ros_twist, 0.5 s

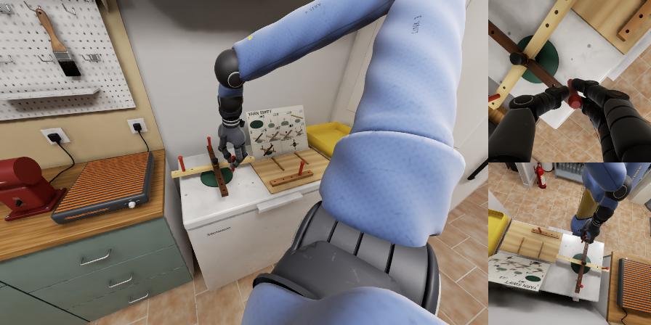R 526 -466 197, 14 -10 -99, -98 -14 -12, 1, tips 0 -11 176, 15 11 178, -15 12 178. Base. Head -49 35. Camera 111 -73 589, 54 -61 -58, -75 -66 0

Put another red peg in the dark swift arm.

twist: {linear: {x: 0.062, y: 0.096, z: -0.056}, angular: {x: 0.17, y: 0.36, z: 0.20}}
gripper: {position: 0.000}
thumb: {thumb_x: 0.000, thumb_y: 0.000, thumb_z: 0.000}
index: {index_x: 0.000, index_y: 0.000, index_z: 0.000}
middle: {middle_x: 0.000, middle_y: 0.000, middle_z: 0.000}
cmd_vel: {linear: {x: 0.000, y: 0.000}, angular: {z: 0.000}}
head: {pan: 0.00, tilt: 0.00}
